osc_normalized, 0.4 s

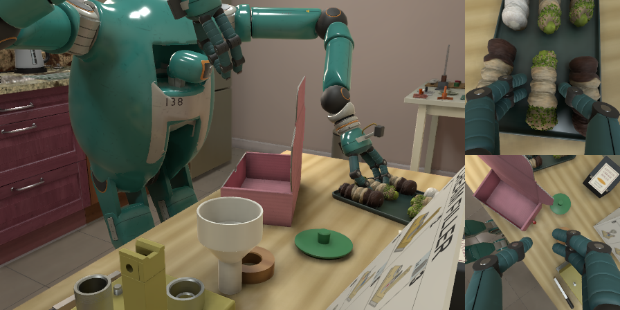R 457 -182 336, 15 37 -92, 93 -38 0, 28, tips 0 -23 145, 12 22 146, -12 22 146. L 563 235 28, 55 -3 -83, -7 -100 -1, 44, tips 0 31 145, 12 -30 146, -12 -30 146. Base. Camera 959 -701 403, -65 70 -30, 73 68 0

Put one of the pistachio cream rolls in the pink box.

[0.000, 0.000, 0.000, 0.000, 0.000, 0.000, 0.56, 0.000, 0.000, 0.000, 0.000, 0.000, 0.000, 0.000, 0.000, 0.000, 0.000, 0.000, 0.000, 0.000, 0.000, 0.000, 0.50, 0.000, -0.033, 0.000, 0.000, 0.045, -0.001, 0.000, 0.027, 0.000, 0.000, 0.000, 0.000]
